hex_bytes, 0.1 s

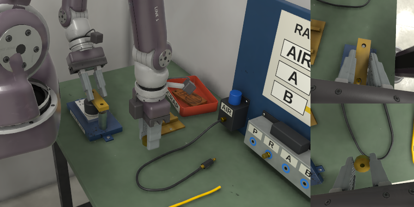R 5 552 684, 0 100 0, 46 1 -89, 30. L -139 539 850, 32 76 -56, -87 -1 -50, 26. Base. Camera 1424, 2 55 83, 100 -3 0

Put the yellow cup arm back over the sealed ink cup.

800800800800800800FFF7EC7FF81D800800800FFC800800800
